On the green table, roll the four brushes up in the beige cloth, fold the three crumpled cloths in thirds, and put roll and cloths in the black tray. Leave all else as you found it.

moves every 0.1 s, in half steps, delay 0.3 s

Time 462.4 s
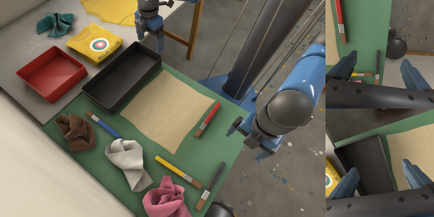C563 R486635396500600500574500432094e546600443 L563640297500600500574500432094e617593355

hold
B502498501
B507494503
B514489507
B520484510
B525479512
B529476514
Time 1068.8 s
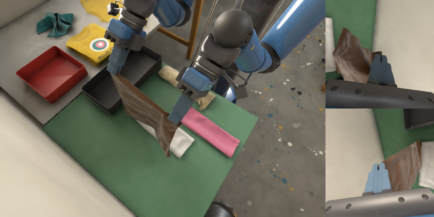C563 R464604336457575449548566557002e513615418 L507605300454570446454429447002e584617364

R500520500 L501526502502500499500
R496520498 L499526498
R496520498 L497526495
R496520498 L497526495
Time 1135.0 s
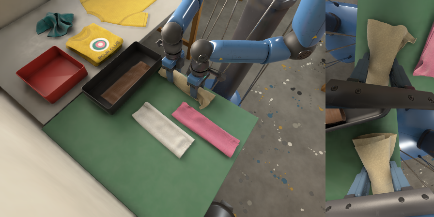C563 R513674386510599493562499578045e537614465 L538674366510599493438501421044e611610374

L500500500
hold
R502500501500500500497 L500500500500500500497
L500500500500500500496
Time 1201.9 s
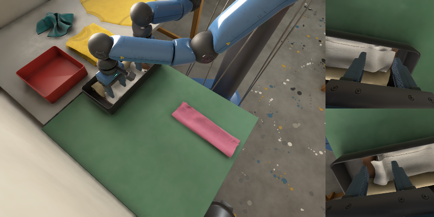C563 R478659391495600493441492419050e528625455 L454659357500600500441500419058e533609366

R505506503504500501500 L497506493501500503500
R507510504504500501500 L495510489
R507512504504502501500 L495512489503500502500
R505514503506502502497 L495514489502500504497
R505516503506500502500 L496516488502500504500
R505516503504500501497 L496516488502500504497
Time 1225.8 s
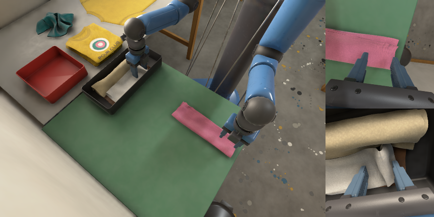C563 R473672391499600499559502581053e525625453 L562665309500600500578500437050e595626379

hold
R502504504500500500508
hold
R502502504500500500511
R503504505
R503504505500500500503
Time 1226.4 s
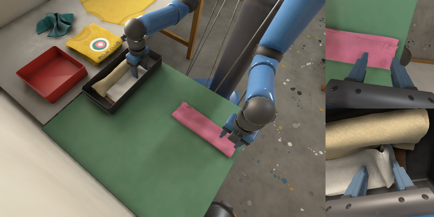C563 R473673392499600499559502581053e525625453 L562665309500600500578500437050e595626379

R505504504
R505504504500500500504
R503504505
R503504505500500500503
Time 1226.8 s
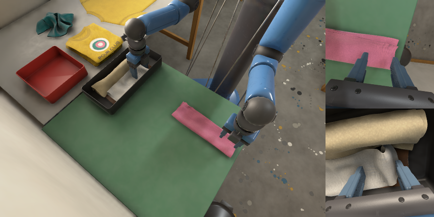C563 R473673392499600499559502581066e525625453 L562665309500600500578500437050e595626379

R503504505
R503506505500500500504
R503506505
R503504505500500500504
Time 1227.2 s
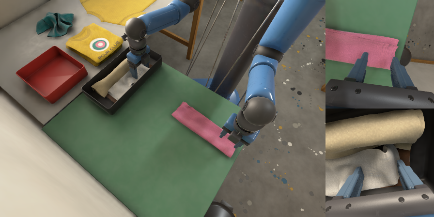C563 R474673393499600499559502581073e526625454 L562665309500600500578500437050e595626379

R503504505
R503506505
hold
hold
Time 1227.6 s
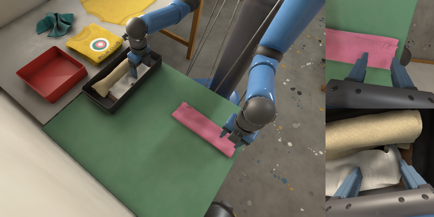C563 R474673393499600499559502581080e526626455 L562665309500600500578500437050e595626379

hold
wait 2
R499492502
R500484503
R502478501497502500500
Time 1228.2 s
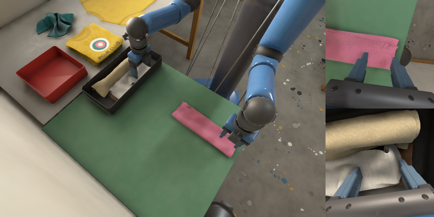C563 R474673394499600499559502581080e526626455 L562665309500600500578500437050e595626379

R500474500497502500497
R500468497497502500500
R500466494496506502495
R498466493493510505500
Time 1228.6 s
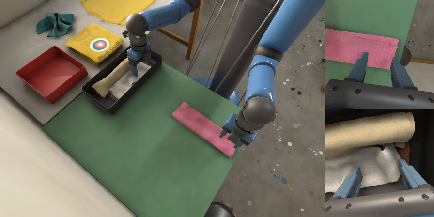C563 R474669394499600498560502580081e526626455 L562665309500600500578500437050e595626379

R498468490492510506495
R498474490493510505500
R499480492495508503500
R500488494496504502500
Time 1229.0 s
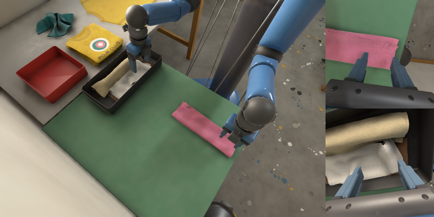C563 R474662393496600494564507577071e526626455 L562665309500600500578500437050e595626379

hold
hold
hold
hold
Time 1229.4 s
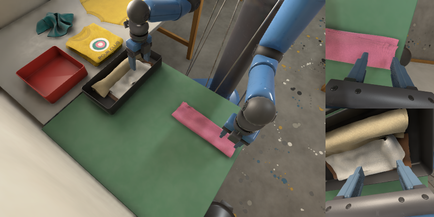C563 R474658391494599491567511573070e526626455 L562665309500600500578500437050e595626379

R509498492500508500500
R520496480500518497497
R526496472500524497500
R531498469500526497500
R536496463498530496500
R539496460498534496495
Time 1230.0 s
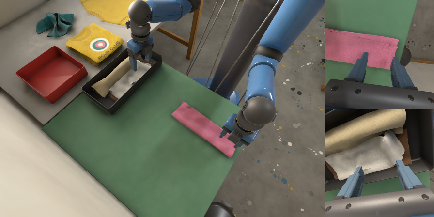C563 R477658388494599491573511567070e526625453 L562665309500600500578500437050e595626379

R540496458498536496500 L499500502
R540496458498536496500
R540498458498536496500
R539500460501536496496
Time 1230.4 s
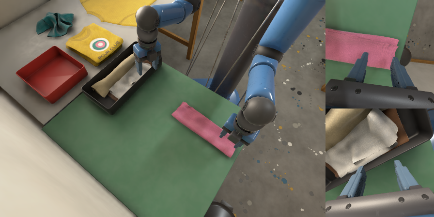C563 R484657381494599492586509550062e526625451 L562665309500600500578500437050e595626379

R539500460501534496500
R538500461498532496500
R538502461500532494500 L500500503
R539504460501534496496
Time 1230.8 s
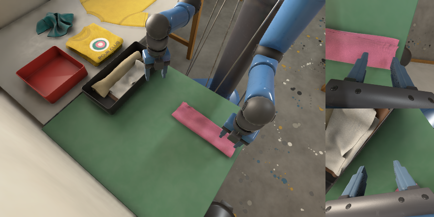C563 R492657372495600493597507525058e526624445 L561665309500600500578500437050e595626379

R539504457501536496500 L499502502
R542506457502538494500
R542508457502536494500
R539510457503534497497 L500502500
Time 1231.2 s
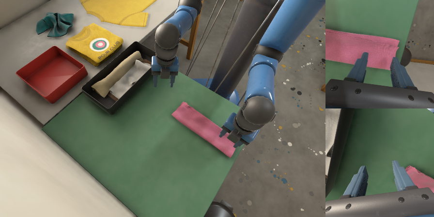C563 R501658363496600495600504500054e527622439 L561665310500600500578500437050e595626379

R538512461503534497500
R535512464503532497500 L499502502
R533512467503528497500 L499502502
R530512470500524497500 L499502502
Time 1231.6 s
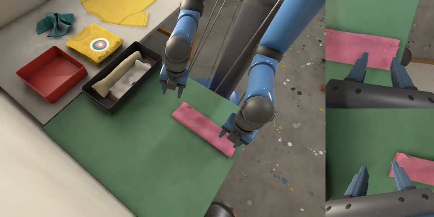C563 R510660353498600498596501472051e527620431 L561665309500600500578500437050e595626379

R527514473500520497500 L499504502
R522514477500516500500 L500506503
R521520481500514500500 L500510500
R520524483498512499500 L500514500
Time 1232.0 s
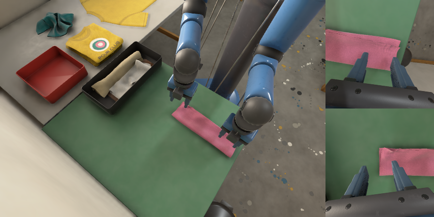C563 R517663346500600500588500452051e529617424 L561666310500600500578500437050e595626379

R517526486498510499500 L499518502
R515526489500510500500 L499520502
R511524491500508500500 L499518502
R508518494 L499514502
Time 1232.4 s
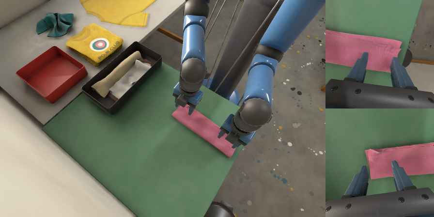C563 R523668341500600500581500441051e530615420 L561669310500600500578500437050e595626380

R505508497
hold
hold
hold
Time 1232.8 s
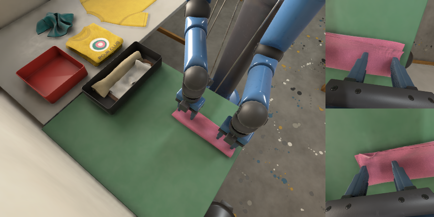C563 R525673339501600500578500438051e531614419 L561673310500600500578500437050e596626380

R499502502 L500502500
R500504500 L500504500
R500506500 L502504501
R500506500 L502504501
R500506500 L500504500
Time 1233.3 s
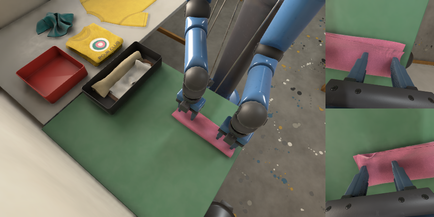C563 R525673339501600500578500438051e531614419 L560673310500600500578500437050e596626380

R500506500500502500497 L500504500
R500506500500502500494 L500506500500498500494
R501508498 L499506502
R504508498 L496506502
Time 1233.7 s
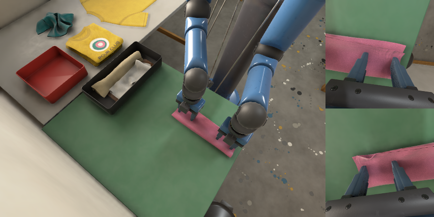C563 R525674339501600500578500438051e531614419 L561674310500600500578500437050e596626381

R504508498 L495506503
R505506497500498500494
R505508497 L497506503500500500494
R505508497500500497494 L496506505
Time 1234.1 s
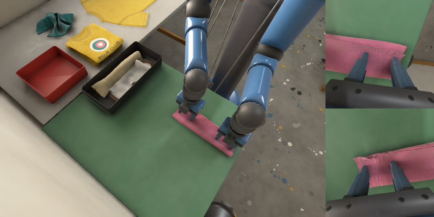C563 R525675339500600500578500437046e531613418 L560675310500600500578500438048e596626381

L496506505502500501494
R504506498500500497494 L496506505
R507506498 L495506503502500501494
R505506497500500500494
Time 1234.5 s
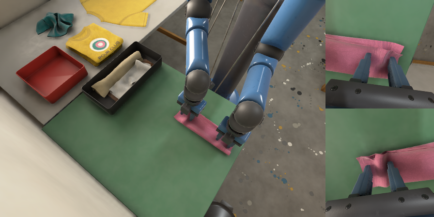C563 R526675338500600500578500437034e532613417 L560675311500600499578499438038e596626381

R505506497 L497506503503500500494
R504508498500500500494 L496506505
R504508498 L496506502500500500494
R503508500501500498494 L496506502
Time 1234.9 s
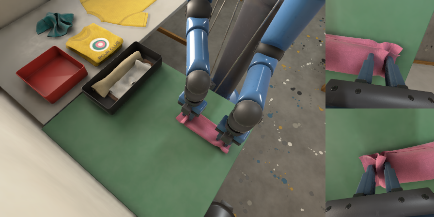C563 R527675337500600500578500437023e532613417 L559675312500600499578500438022e596626381

R503508500 L497506503502500501494
R503508500501500498495 L497506503
R503508500 L497506503501500498496
R503510500 L496506502
